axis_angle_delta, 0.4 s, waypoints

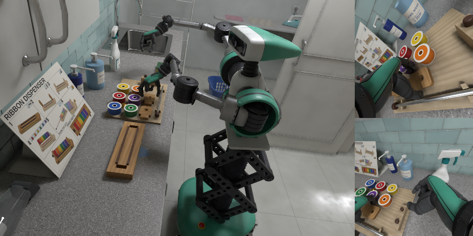R 551 -409 1112, 0 64 -77, 100 0 0, 16, tips 15 25 124, 15 68 125, 6 44 74, -10 40 66, -22 39 60. L 487 -170 961, -3 20 -98, -98 -19 -1, 68, tips 15 -6 125, 24 -88 126, 6 -88 125, -10 -40 66, -21 -39 60. Base. Camera 366 1059 1725, -3 -81 -59, -99 -5 13

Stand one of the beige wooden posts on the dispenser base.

right position: 0.0 0.0 0.0; gripper: 1.6; thumb: 0.0 0.0 0.0; index: 0.0 0.1 0.0; middle: 0.0 0.0 -0.1; ring: 0.0 0.0 0.0; little: 0.0 -0.1 0.0
left position: 0.2 0.0 -2.4; gripper: 6.8; thumb: 0.0 0.0 0.0; index: 0.0 0.0 0.0; middle: 0.0 0.0 0.0; ring: 0.0 0.0 0.0; little: 0.1 0.0 0.0
base: 0.0 0.0 0.0
